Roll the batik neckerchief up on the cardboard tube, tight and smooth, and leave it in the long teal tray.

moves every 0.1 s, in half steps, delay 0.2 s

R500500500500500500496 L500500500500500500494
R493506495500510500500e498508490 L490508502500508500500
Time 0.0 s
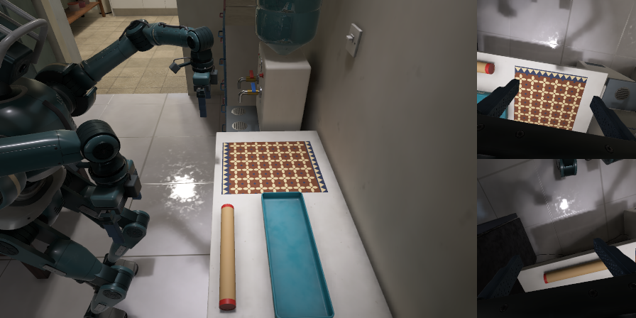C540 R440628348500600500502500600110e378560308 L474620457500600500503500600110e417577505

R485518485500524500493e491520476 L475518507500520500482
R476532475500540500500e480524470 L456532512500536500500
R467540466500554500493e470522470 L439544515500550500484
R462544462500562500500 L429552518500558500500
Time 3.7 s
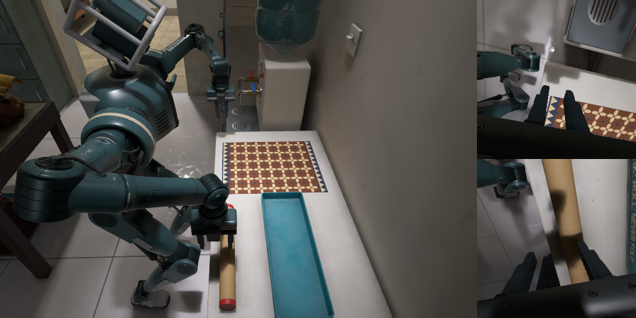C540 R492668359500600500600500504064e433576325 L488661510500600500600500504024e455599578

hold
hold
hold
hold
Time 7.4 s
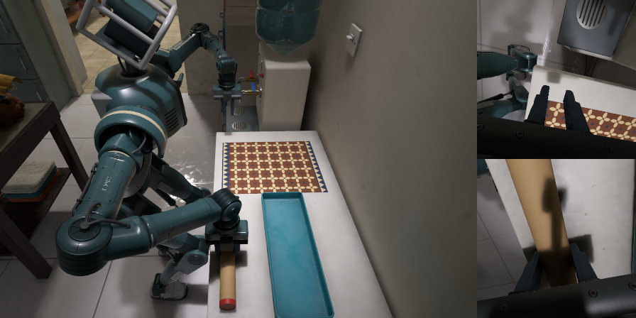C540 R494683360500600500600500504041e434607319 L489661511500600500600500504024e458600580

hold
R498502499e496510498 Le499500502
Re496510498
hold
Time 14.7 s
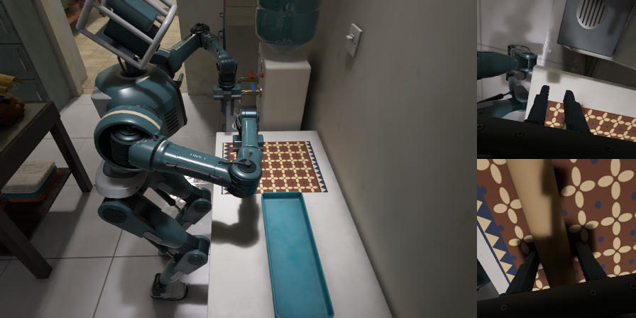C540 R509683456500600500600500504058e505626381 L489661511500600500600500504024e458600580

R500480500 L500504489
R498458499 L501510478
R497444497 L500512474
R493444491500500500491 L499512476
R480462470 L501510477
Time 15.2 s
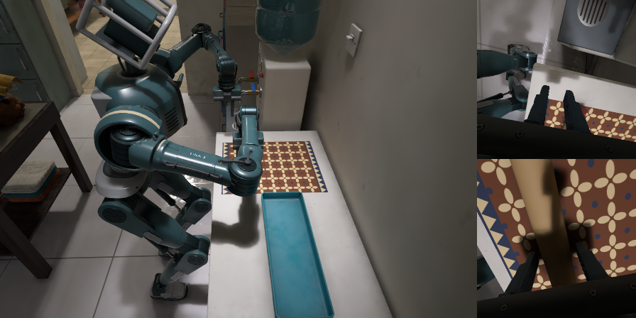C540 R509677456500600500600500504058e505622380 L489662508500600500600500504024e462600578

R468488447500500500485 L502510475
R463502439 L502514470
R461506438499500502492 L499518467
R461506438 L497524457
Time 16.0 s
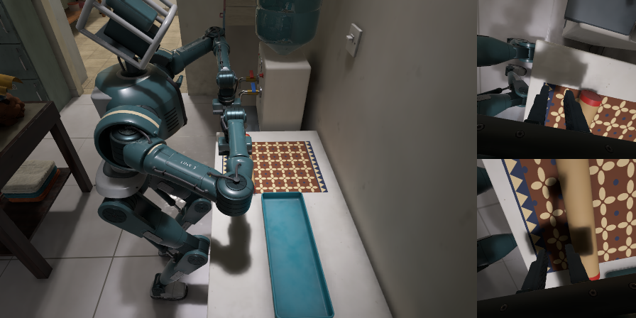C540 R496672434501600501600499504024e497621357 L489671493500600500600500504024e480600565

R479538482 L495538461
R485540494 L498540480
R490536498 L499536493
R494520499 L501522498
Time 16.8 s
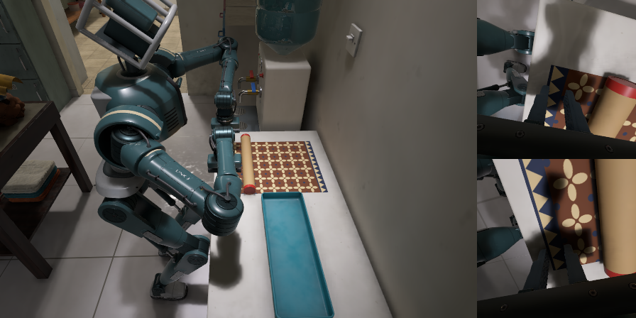C540 R489682428500600500600500504024e493627353 L488683483500600500600500504024e488607556

R502510501 L499508502
R502518501 L498518499
R502518501 L500518500
R500518500 L500514500
R500516500 L500516500
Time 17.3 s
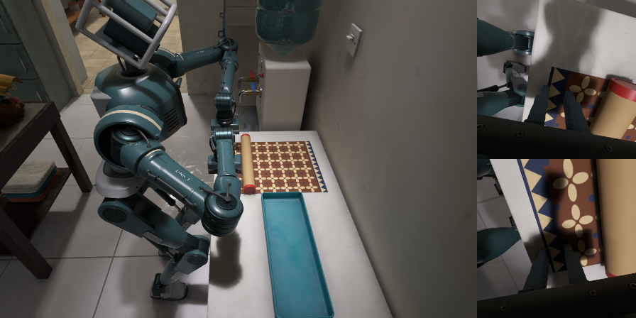C540 R489684428501600500600499504024e492627353 L487684483501600500600499503024e489608555

R501514498 L500514500
R501512498
L499512502499500502500
hold
L499510502501500503500
R501510498
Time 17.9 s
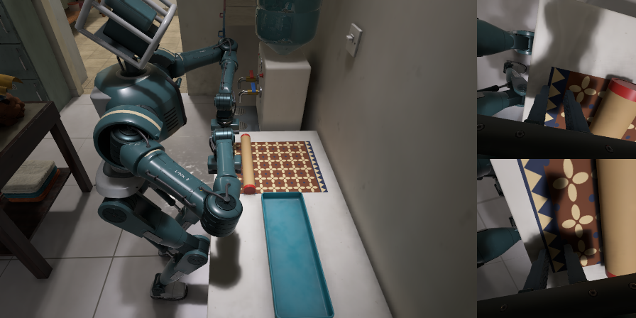C540 R489684428500600500600500504024e492627352 L487684483500600500600500503024e488608556

R501510498499500502500
L499512502
R499512497
hold
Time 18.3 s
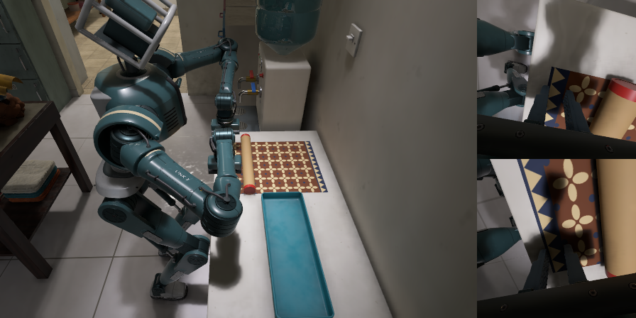C540 R489684428500600501600500504024e492627352 L487684483499600500600501503024e489608555

hold
R499508497 L499508502
R499504497499500502490 L499506502500500500490
R501504498499500502490 L499504502500500500490
R500504500499500502490 L499504502502500501490
R498504499500500500493 L502504501502500501493
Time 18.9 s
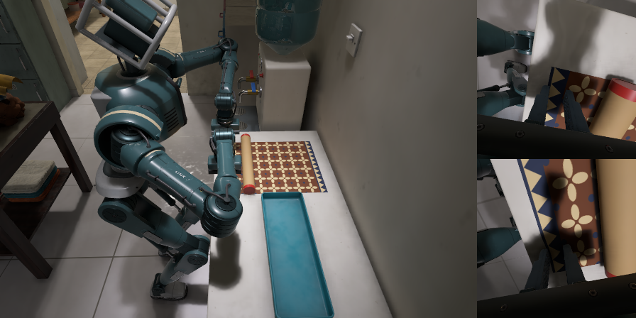C540 R490684428500600501600500504014e492627352 L487684483499600500600501503014e488608556

R498504499500500500494 L500504500500500500493
hold
R498504499499500502495 L499504502499500502495
hold
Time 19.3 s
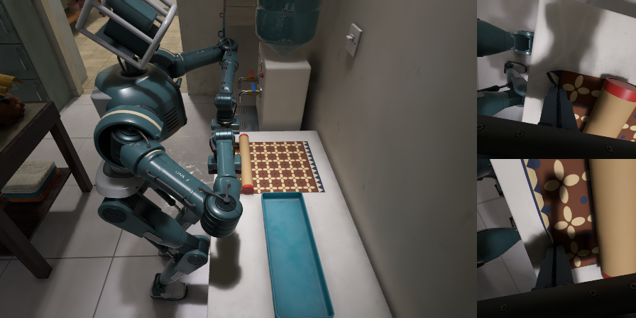C540 R489684428500600501600500504002e492627352 L488684483500600500600500503003e489608556

hold
hold
R489496500497500501500 L489498500501500498500
R483486499 L482488501
R494472499 L494472499
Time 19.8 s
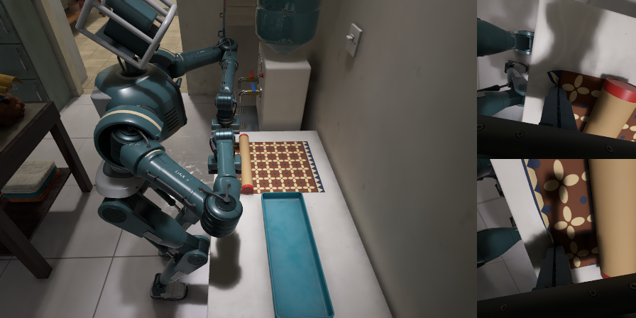C540 R489684428500600500600500503001e492627352 L487684483499600500600501504002e488608556

R511462500 L511462500
R526462500 L528462501
R537464501 L536464502
R543470501 L542470503
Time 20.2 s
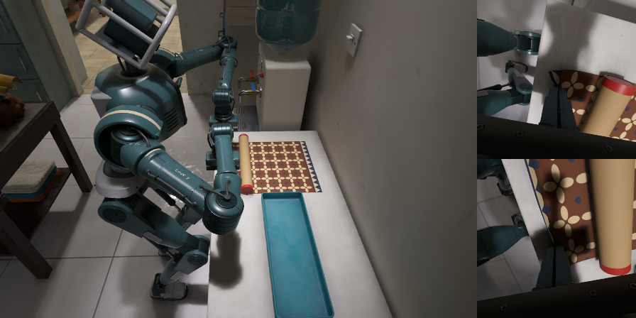C540 R489677428500600500600500504001e493624353 L487678483500600500600500503002e487604557

R545476502 L545476502
R549484502 L549484502
R552490501 L551490502e504488491
R549496502 L549496502e505494493
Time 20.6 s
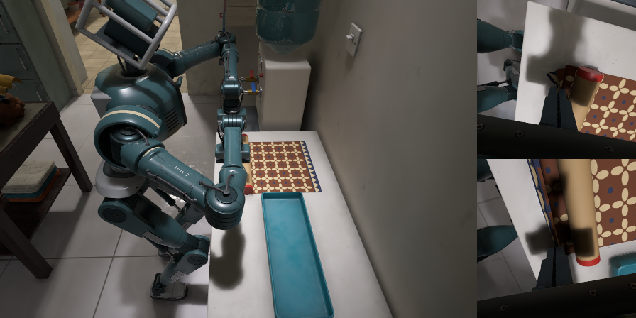C540 R499671428499600499600501504001e494620353 L497672484500600500600500504002e487601557

R547500503 L547500503e506500492
R545502502 L545502502
R544502499 L543502501
R543502501 L543502501
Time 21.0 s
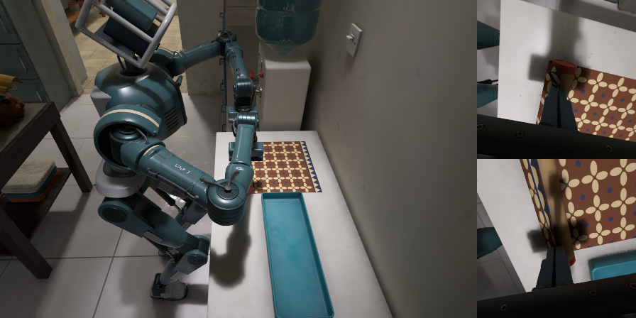C540 R509670429499600499600501504001e496620355 L508671484500600500600500504002e488601555

R543504501 L542506503
R539508501 L538510503
R532514501 L532514501
R526518500 L526516500
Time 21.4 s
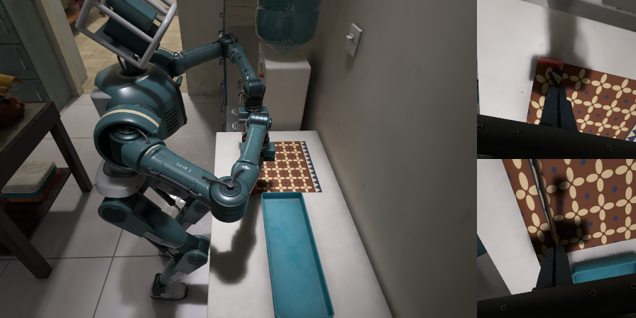C540 R519671429499600499600501504001e497620357 L517672484500600500600500504002e490602553

R520520500 L522518501
R511512500 L513512501
R504504500
hold
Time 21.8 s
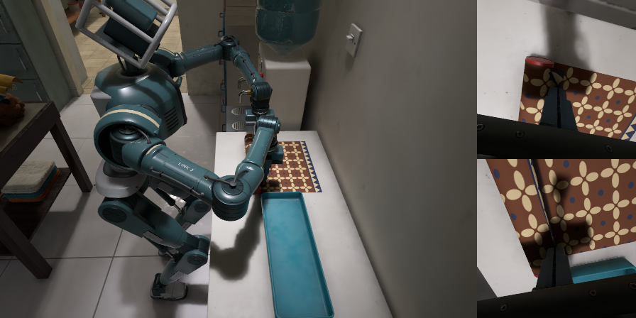C540 R524675429499600499600501504001e498621359 L522676485500600500600500504002e491604552

hold
hold
R504498500 L504498500
R511496500500500500513 L511496500500500500513
hold
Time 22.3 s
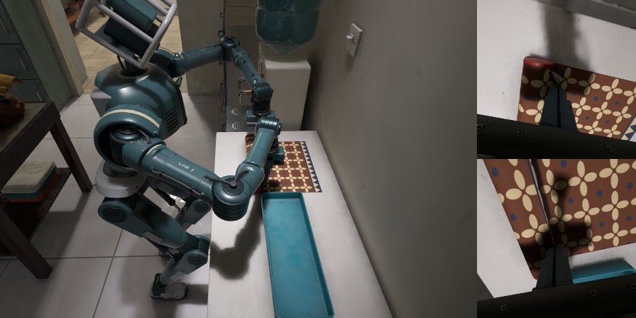C540 R524675429500600499600500504001e498621359 L523675485500600500600500504002e491604551

hold
L500500500
R500496500 L500496500
R502476501 L502478501
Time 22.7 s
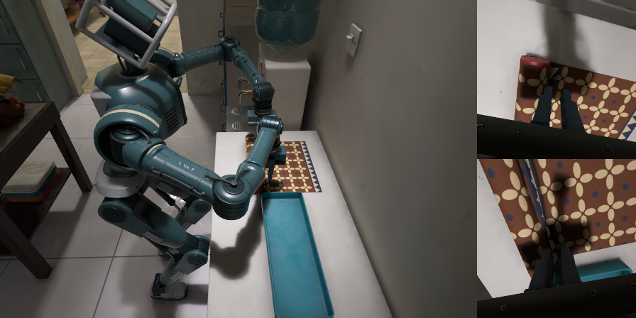C540 R525674429500600499600500504014e498621359 L524675485500600500600500503015e491604551

R504456502503502499507 L501458503
R502454510508510492500 L487452514e485468515
R500464520515520485517e493486486 L467458527e473472532
R498480530523532477500 L444470544
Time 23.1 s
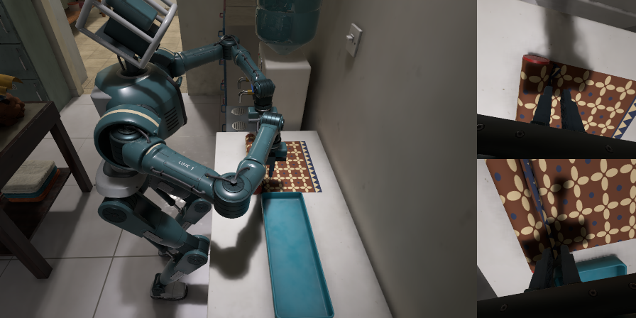C540 R526668429501600501600499502021e498618359 L524669485500600500600500503015e490600553

R496494535530542470516 L429484554
R494502539536546467500 L425492559
R494500539536546467516 L423494558
R495498537534548467500 L423494558
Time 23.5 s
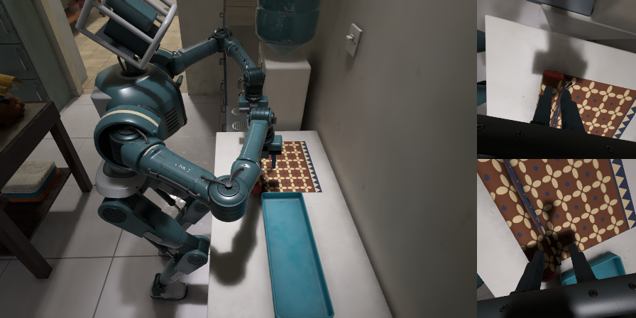C540 R525665436522596517595483475046e494620353 L511663495500600500600500504015e479599566

R496498535534548467516 L425494557
R496498535536546467500 L438494548e434502543
R495498533534546467516 L455496533
R495496526530540471500 L478498517
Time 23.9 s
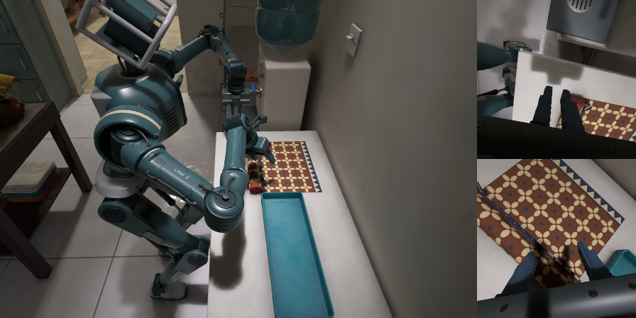C540 R524664444552581528574474438071e493628354 L495662507501600500600499504015e463600578

R498496521523530477500
R497496516519526480500e515508535
R496496520519526482513e545434548
R497494518519524482500e559374565
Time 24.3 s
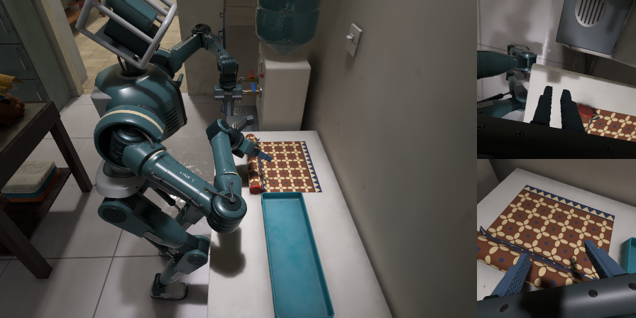C540 R523663450575562525547478414084e496635362 L491661510500600500600500503015e460600579

R500494511519524482500e549374580
R499496508518526484500e535408587
R495496511520528483511e522450596
R493496517525534476500e515482611
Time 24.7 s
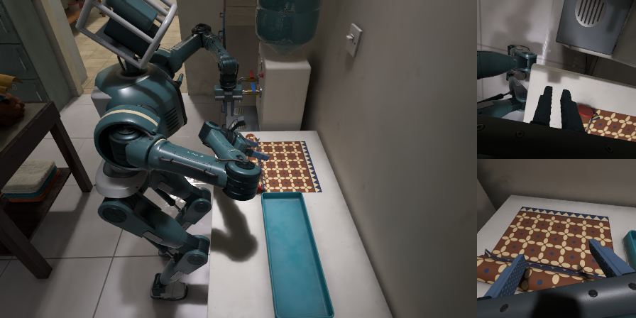C540 R522662453585549520531484406097e506612379 L491661511500600500600500504015e460600579

R493504517525534476504e509508606
R494520513517522486500e500516576
R495532507508510492500e499512548
R493534501e499504537
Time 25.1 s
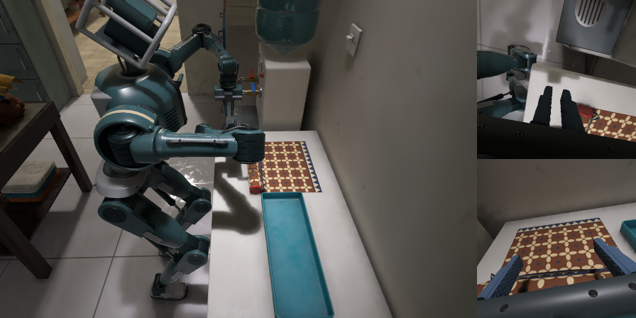C540 R521664456594532505506499400110e508611399 L491661511500600500600500504015e460600579

R491530501e499496532
R491528501e497494532
R491522501e497496527
R496512500e498498514
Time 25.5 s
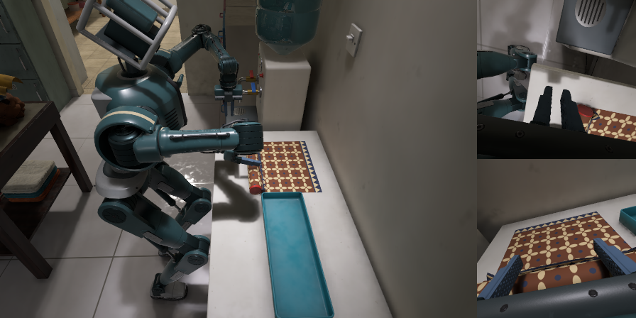C540 R519670457595531504504500400110e507611407 L491661511500600500600500504015e460600579

hold
hold
R498502499e498498504
R498504499e499494508
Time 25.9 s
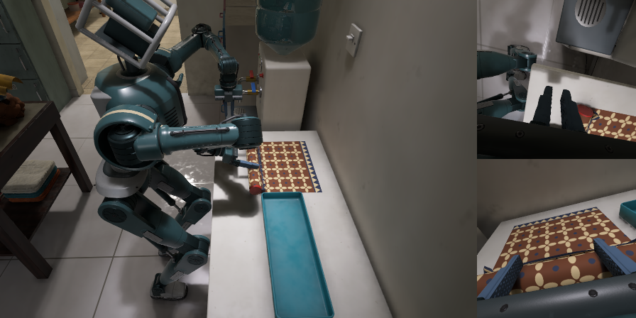C540 R518672457595531504504500400110e507611409 L491661511500600500600500504015e460600579

Re498492510
hold
hold
R526510500e498482504
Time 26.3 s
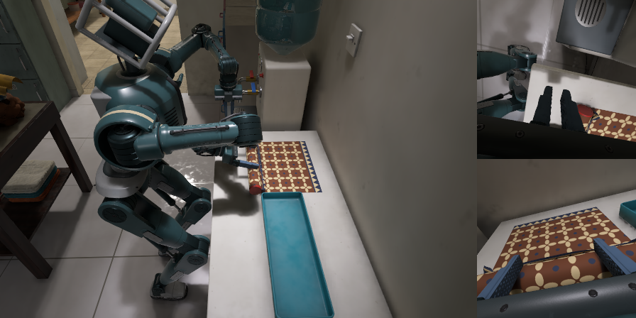C540 R518672457595531504504500400110e507609410 L491661511500600500600500504015e460600579

R554514501e497472501
R574516501501502503500e500478489
R582518501e502488479
R578518501e503492484
